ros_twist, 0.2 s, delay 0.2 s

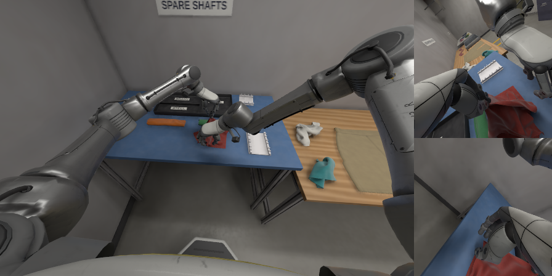R 574 36 102, 17 2 -98, 0 100 2, 30, tips 15 27 134, 25 73 135, 6 74 135, -11 74 132. L 719 36 160, 0 -4 -100, 0 100 -4, 0, tips 18 -47 132, 26 -53 135, 6 -44 131, -11 -51 131. Base. Head 5 48. Camera 137 7 630, 66 6 -75, 9 -100 0

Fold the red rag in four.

right_twist: {linear: {x: -0.001, y: 0.001, z: 0.045}, angular: {x: -0.02, y: -0.64, z: -0.01}}
right_gripper: {position: 0.030}
right_thumb: {thumb_x: 0.000, thumb_y: 0.000, thumb_z: 0.000}
right_index: {index_x: 0.000, index_y: 0.000, index_z: 0.000}
right_middle: {middle_x: 0.000, middle_y: 0.000, middle_z: 0.000}
right_ring: {ring_x: 0.000, ring_y: 0.000, ring_z: 0.000}
left_twist: {linear: {x: -0.006, y: 0.003, z: 0.082}, angular: {x: 0.00, y: 0.00, z: 0.00}}
left_gripper: {position: 0.000}
left_thumb: {thumb_x: 0.000, thumb_y: 0.000, thumb_z: 0.000}
left_index: {index_x: 0.000, index_y: 0.000, index_z: 0.000}
left_middle: {middle_x: 0.000, middle_y: 0.000, middle_z: 0.000}
left_ring: {ring_x: 0.000, ring_y: 0.000, ring_z: 0.000}
cmd_vel: {linear: {x: 0.000, y: 0.000}, angular: {z: 0.00}}
head: {pan: 0.00, tilt: 0.00}
